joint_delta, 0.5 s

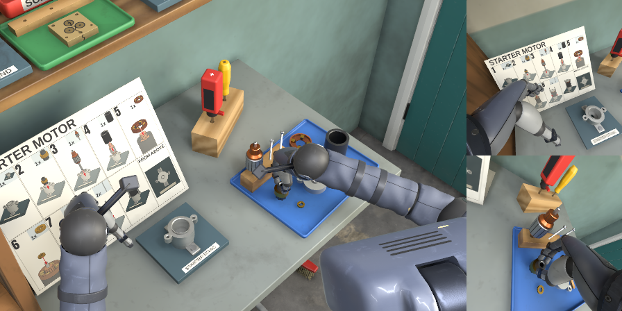R joints 46 38 -50 96 26 -81 58, 614 -235 51, 0 0 -100, 96 -27 0, 15, tips 15 32 124, 24 62 125, 6 61 125, -10 40 62, -21 39 56. L joints 41 23 -15 109 31 -97 48, 595 182 208, 9 -38 -92, -97 -24 0, 96, tips 15 12 123, 21 -106 124, 4 -106 125, -13 -107 122, -28 -104 102. Torso joints 737. Base. Camera -82 304 1145, 57 -33 -75, -49 -87 1

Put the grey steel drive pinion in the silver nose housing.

R527498512522523459485485t501509497i499494498m500496498r500501495l500501497 L499501501501501500500500
